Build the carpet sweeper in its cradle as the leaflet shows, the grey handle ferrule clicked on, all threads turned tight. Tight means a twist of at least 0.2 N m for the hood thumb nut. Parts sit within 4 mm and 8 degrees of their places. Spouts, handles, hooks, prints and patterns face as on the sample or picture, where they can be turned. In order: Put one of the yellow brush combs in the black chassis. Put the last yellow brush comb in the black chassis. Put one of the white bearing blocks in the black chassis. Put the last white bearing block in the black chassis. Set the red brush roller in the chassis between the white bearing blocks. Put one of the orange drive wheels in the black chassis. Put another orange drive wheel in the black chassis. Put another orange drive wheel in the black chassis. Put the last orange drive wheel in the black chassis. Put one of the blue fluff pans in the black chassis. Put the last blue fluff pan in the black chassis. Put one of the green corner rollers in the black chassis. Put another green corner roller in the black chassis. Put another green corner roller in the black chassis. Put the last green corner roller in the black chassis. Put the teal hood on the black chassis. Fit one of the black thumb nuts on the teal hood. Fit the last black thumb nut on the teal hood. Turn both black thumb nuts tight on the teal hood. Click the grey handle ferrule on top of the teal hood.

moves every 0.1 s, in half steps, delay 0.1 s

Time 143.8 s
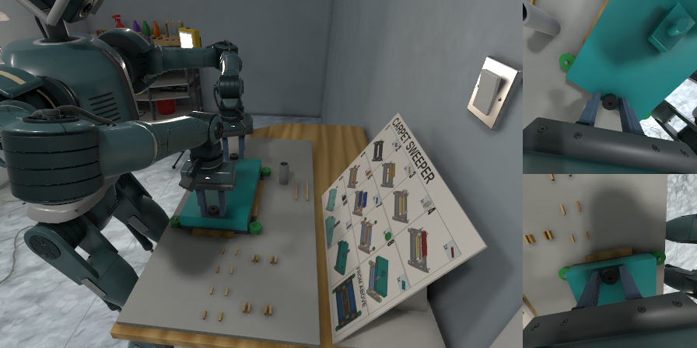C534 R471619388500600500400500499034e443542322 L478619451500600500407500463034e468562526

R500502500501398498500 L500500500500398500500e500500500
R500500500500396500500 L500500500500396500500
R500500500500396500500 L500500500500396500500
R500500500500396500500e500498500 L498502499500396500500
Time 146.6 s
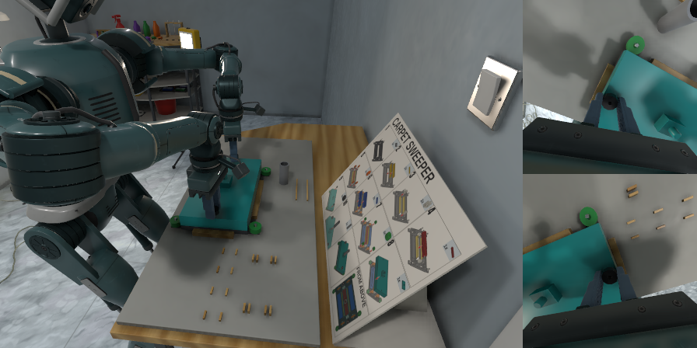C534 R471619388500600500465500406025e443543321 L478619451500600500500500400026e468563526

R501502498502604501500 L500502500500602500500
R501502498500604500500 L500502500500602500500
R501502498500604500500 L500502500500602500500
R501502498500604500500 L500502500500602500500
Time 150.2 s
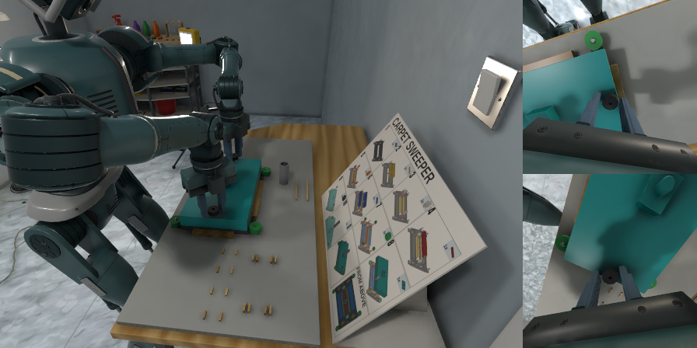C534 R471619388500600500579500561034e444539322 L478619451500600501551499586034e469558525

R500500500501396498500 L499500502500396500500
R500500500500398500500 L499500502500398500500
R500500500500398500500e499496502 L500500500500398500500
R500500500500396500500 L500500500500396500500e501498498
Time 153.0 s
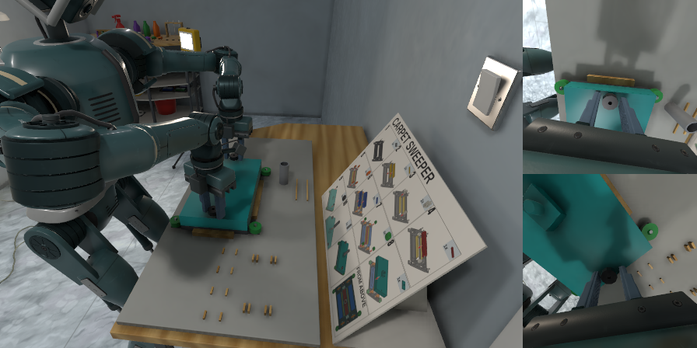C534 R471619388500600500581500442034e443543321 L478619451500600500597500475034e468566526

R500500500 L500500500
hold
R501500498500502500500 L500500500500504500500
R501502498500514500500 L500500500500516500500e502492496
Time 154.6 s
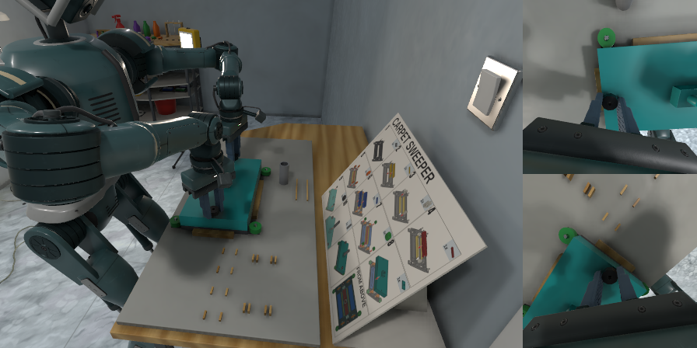C534 R471619388500600500422500438025e443542321 L478619451500600500450500414026e468562526

R501502498500604500500e500496500 L500500500500602500500
R501502498499604502500 L500500500500604500500
R501502498499604502500 L500500500500604500500
R501502498499604502500e500496500 L500500500500604500500
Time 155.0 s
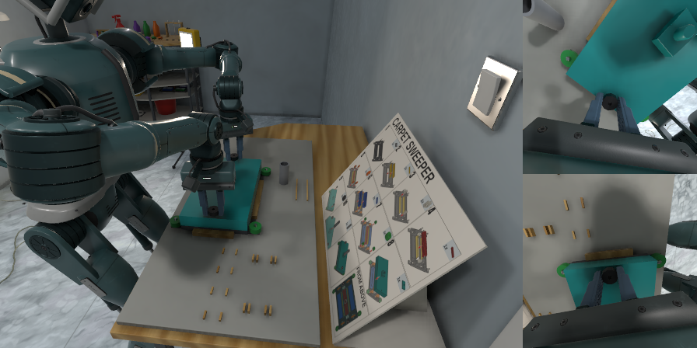C534 R471619388500600500401500511025e443542322 L478619451500600501403500475026e468561526

R499502497501604503500 L500500500500604500500
R499502497501604503500 L500500500500604500500
R499502497501604503500e499494502 L500500500500604500500e500490500
R499502497499606502500 L500500500500604500500
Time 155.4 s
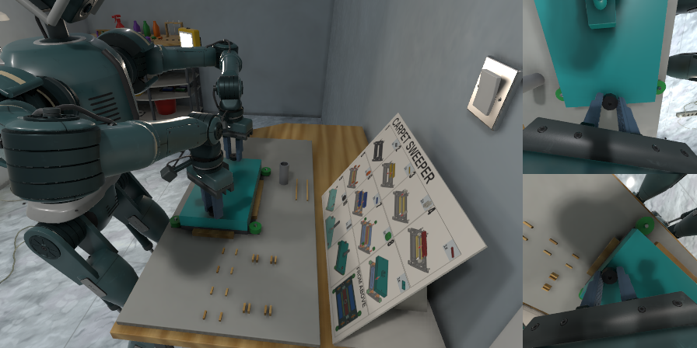C534 R471619388501600500438500578025e443542322 L478619451500600501414500551026e469561526

R499502497501604503500 L500500500500602500500
R499502497501604503500 L500500500500602500500
R499502497501604503500e501498503 L500500500500604500500
R499502497501604503500 L500500500500604500500
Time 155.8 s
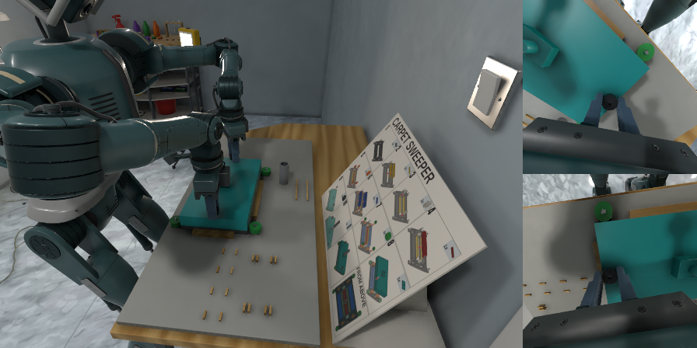C534 R471619388501600500512500599025e443541322 L478619451500600501475499597026e469559526

R498502499502604501500 L500500500500604500500
R498502499500604500500e499492502 L500500500500604500500
R500502500502604501500 L500500500500604500500
R500502500502604501500 L500500500500604500500e502490496
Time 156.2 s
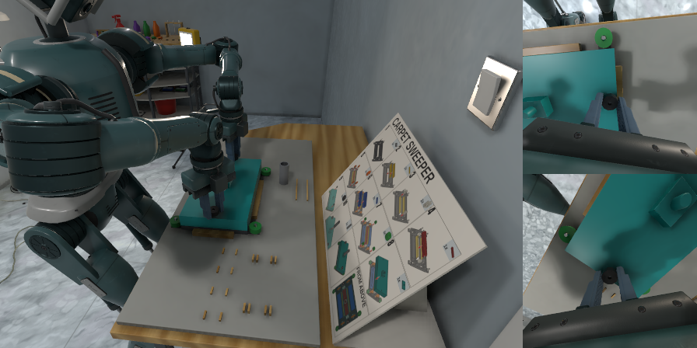C534 R471619388500600500579500562025e443540322 L478619451500600501551499586026e469559526

R500502500502598501500 L501500498500596500500
R500502500500560500500 L500500500500560500500
R500502500500520500500
hold
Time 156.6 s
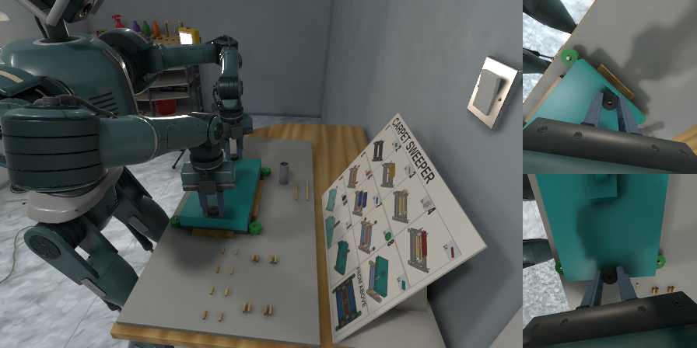C534 R471619388500600500600500501025e443539323 L478619451500600500593500537026e469557526

L500500500500500500500
R500502500500500500510 L500500500500500500510
R500502500500500500508 L500500500500500500509
R500500500
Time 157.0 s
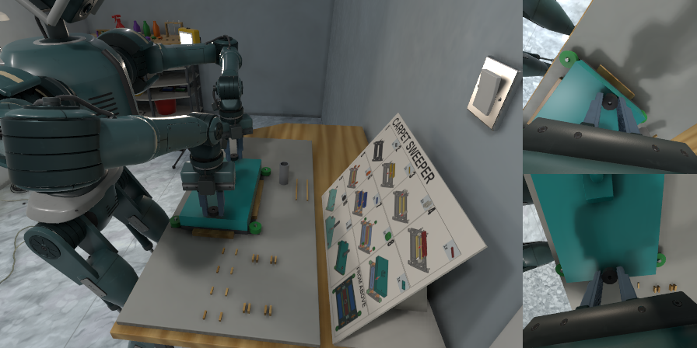C534 R471619388500600500600500499030e443539323 L478619451500600500593500536029e469557526

hold
R500498500500496500500 L500500500500498500500
R500500500500484500500 L500500500500484500500
R500500500500466500500 L500500500500466500500
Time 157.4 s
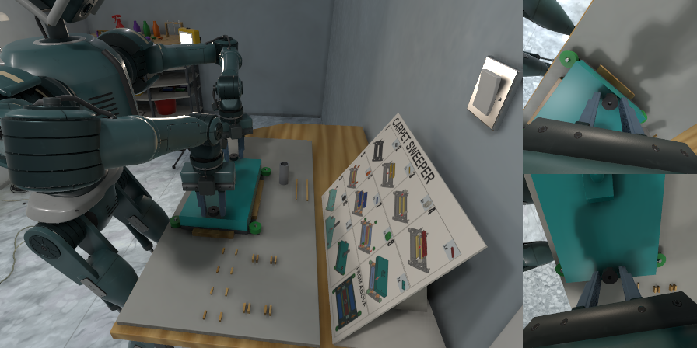C534 R471619388500600500600500501033e443539323 L478619451500600500593500537035e469557526

R500500500500436500500 L500500500500442500500
R500500500500410500500e500500500 L500500500500420500500
R501500498500400500500 L500500500500410500500
R500500500500396500500 L500500500500408500500
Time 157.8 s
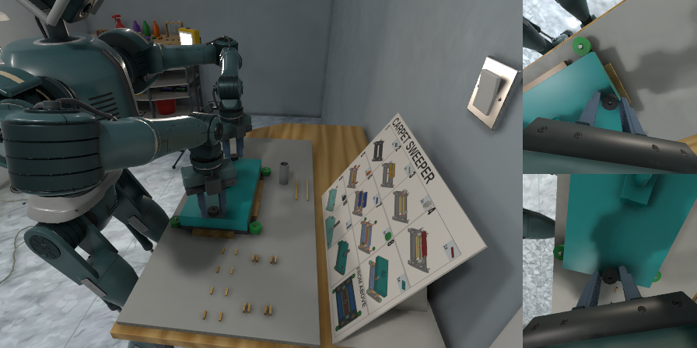C534 R471619388500600500589500545033e443540322 L478619451500600501570499571035e469558526

R500500500500396500500 L501500498500410500500e501500498
R500500500501396498500 L500500500500410500500
R500500500501396498500 L500500500500408500500
R500500500500398500500 L500500500500408500500
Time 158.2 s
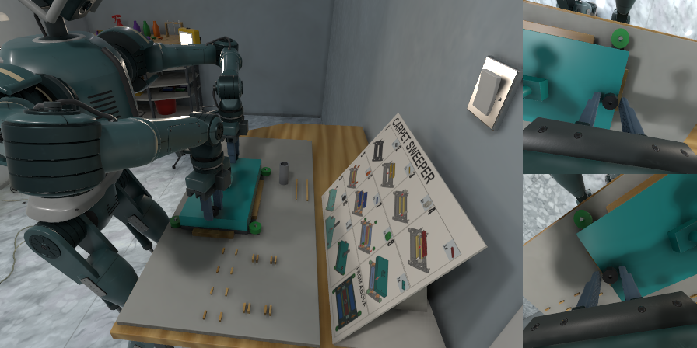C534 R471619388500600500531500595033e443540322 L478619451500600501508499600035e469558525

R502500501500398500500e499500502 L502500501500408500500e500500500
R500500500500396500500 L500500500500408500500
R500498500500396500500 L500498500500410500500
R500500500501398498500 L500500500500410500500
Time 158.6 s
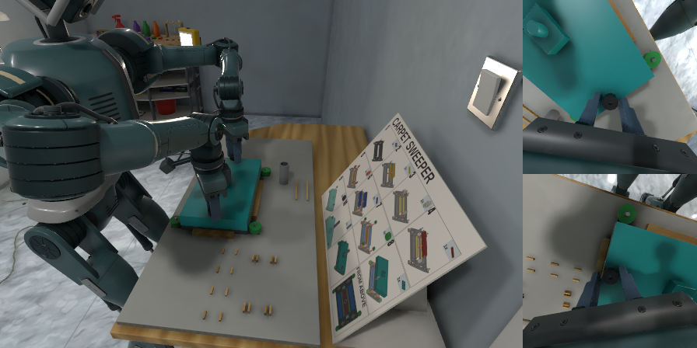C534 R471619388500600500455500589033e443541322 L478619451500600501441499581035e469559526

R500502500501398498500e500500500 L500502500500408500500
R500500500500396500500 L500500500500408500500
R500500500500396500500 L500500500500408500500
R500500500500398500500 L500500500500408500500e499500502
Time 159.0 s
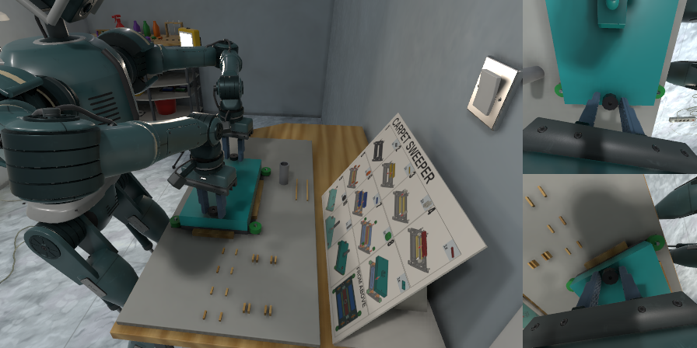C534 R471619388500600500405500531033e443542322 L478619451500600501403500525035e469561526

R500500500500398500500 L500500500500410500500
R500500500500396500500 L500500500500410500500
R500500500501396498500e498498499 L500500500500408500500
R500500500501396498500 L500500500501408498500
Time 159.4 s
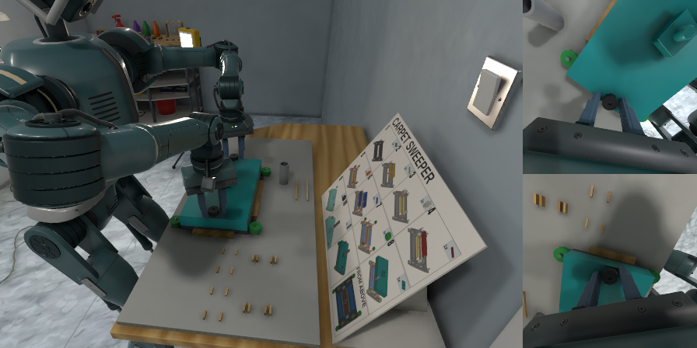C534 R471619388500600500411500454033e443543321 L478619451500600500410500457035e468561526

R500500500500396500500 L500500500501410498500
R500500500500398500500 L500500500500410500500e500500500
R500500500500398500500 L500500500499408502500
R500500500500396500500e500498500 L500500500500408500500
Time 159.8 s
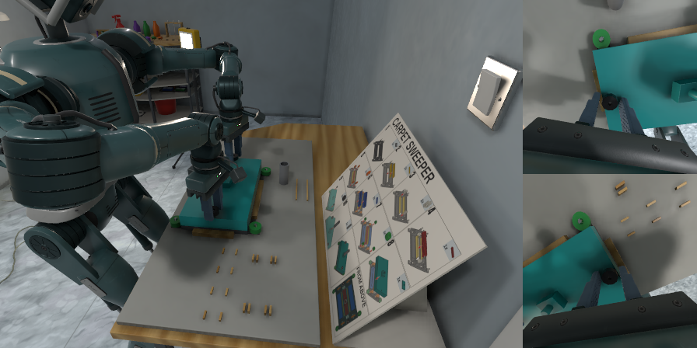C534 R471619388500600500469500405033e443543321 L478619451500600500458501409035e468562526

R500500500501396498500 L500500500500408500500
R500500500501398498500 L500500500500408500500
R500500500498398499500 L500500500500408500500
R500500500498404499500e501496503 L500500500500416500500e499500497
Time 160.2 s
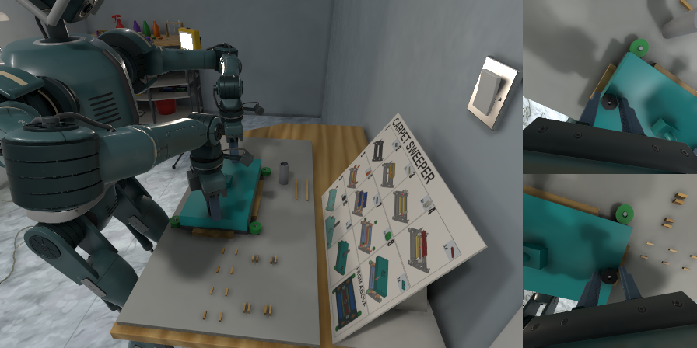C534 R471619388500600501546501411033e443544321 L478619451500600500527500404035e468564526

R500500500500440500500 L500500500500448500500
R500500500500480500500
L498502499502498501500
R500500500500500500466 L500500500502500501466
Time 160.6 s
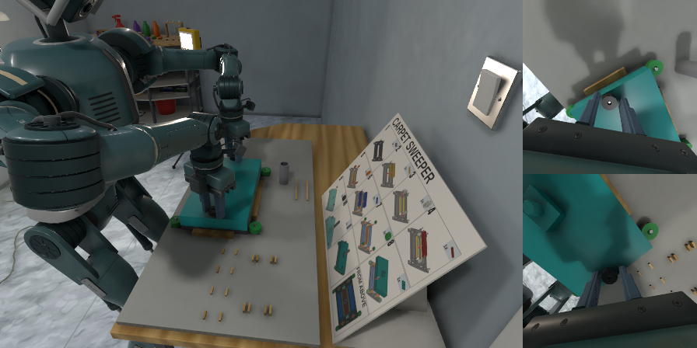C534 R471619388500600500581500441033e443544321 L478619451500600500563500422035e468564526

L500500500500500500500
hold
hold
R500500500500502500500 L500500500500502500500
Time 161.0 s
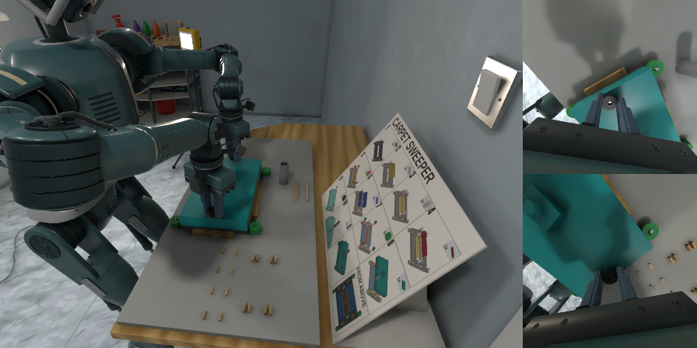C534 R471619388500600500581500441026e443544321 L478619451500600501563501423024e468564526

R500500500500516500500 L500502500500516500500
R500502500500534500500 L500502500500534500500
R501502498500564500500 L500502500500558500500
R501502498500590500500 L500502500500580500500
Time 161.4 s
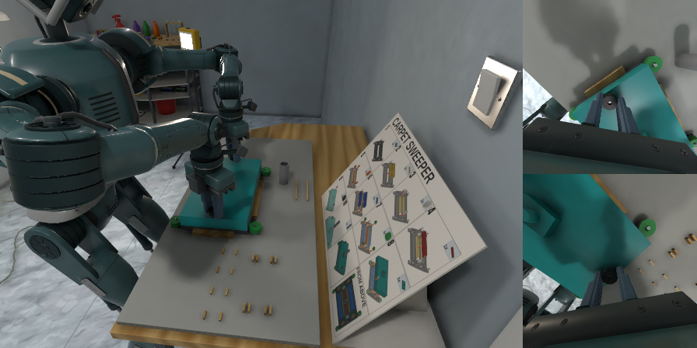C534 R471619388500600500573500431025e443544321 L478619451500600501553501415024e468564526

R501502498500600500500e501498503 L500502500500590500500
R501502498500604500500 L500502500500592500500
R501502498500604500500e501498503 L500502500500592500500
R501502498499602502500 L500502500499592502500
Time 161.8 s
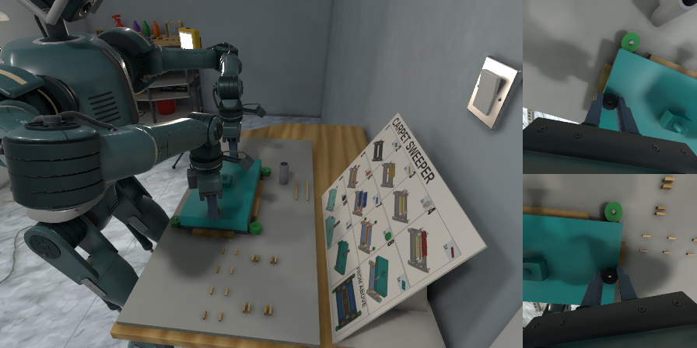C534 R471619388500600500508500400025e443544321 L478619451500600501491501400024e468563526

R501502498501602503500e499494502 L500502500499592502500
R501502498500604500500 L500502500500592500500e501494498
R501502498500604500500 L500502500500592500500
R501502498500604500500 L500502500500590500500
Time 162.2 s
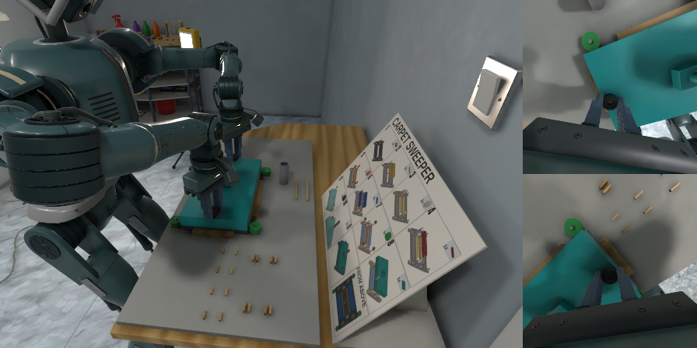C534 R471619388500600500436500424025e443542321 L478619451500600501429501430024e468562526

R501502498499604502500 L500502500500590500500
R501502498499604502500 L500502500500592500500
R501502498502604501500e498498499 L500502500499592502500
R501502498502602501500 L500502500499592502500e501490498
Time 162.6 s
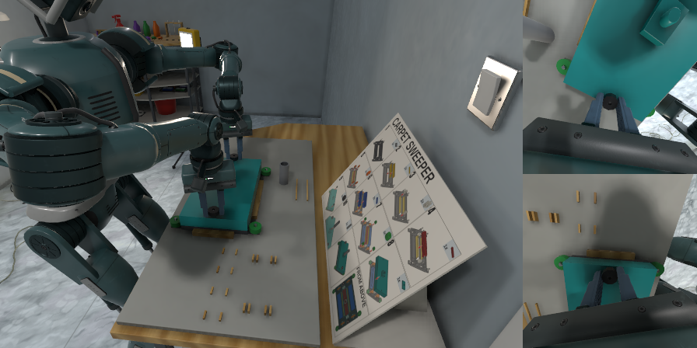C534 R471619388500600500400500492025e443543321 L478619451500600501400501492024e468561526

R499502497499602502500 L500502500500592500500
R499502497499604502500 L500502500500592500500
R499502497501604503500e497496501 L500502500500590500500
R499502497501604503500 L500502500500590500500
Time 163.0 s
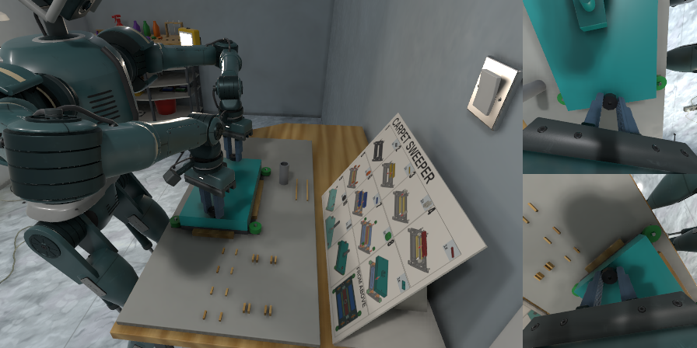C534 R471619388501600500424501565025e444542322 L478619451501600500419500558024e469559526

R499502497501604503500 L500502500500592500500e501494498
R499502497501602503500 L500502500500592500500
R498502499501602503500 L500502500500592500500
R498502499501604503500 L500502500502592501500
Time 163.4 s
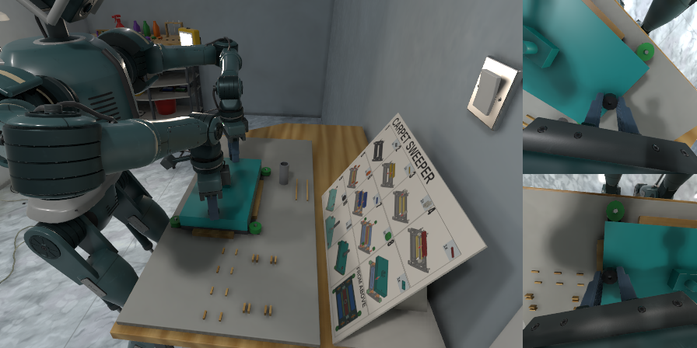C534 R471620388501600499492501600025e443541322 L478619451500600500475500597024e469559526

R498500499502604501500e498494499 L500502500500592500500
R498500499502604501500 L500502500500590500500
R498500499502602501500 L500502500500590500500
R498500499502602501500e498496499 L500502500500592500500
